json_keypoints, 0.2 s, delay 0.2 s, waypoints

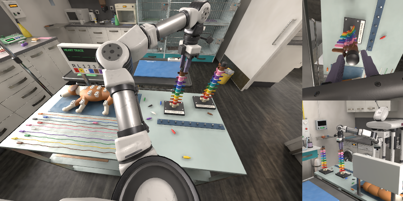R 763 -117 336, -1 0 -100, -93 -36 1, 37. Base. Camera 250 8 606, 69 7 -72, 10 -100 0
{"arm": {"points": [764.3, -117.0, 456.4, 789.6, -106.7, 336.1, 736.8, -127.0, 336.6]}, "base": [0.0, 0.0, 0.000]}

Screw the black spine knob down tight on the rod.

{"arm": {"points": [764.0, -116.6, 456.9, 772.5, -90.0, 336.8, 753.5, -143.3, 337.0]}, "base": [0.4, 0.0, 0.000]}
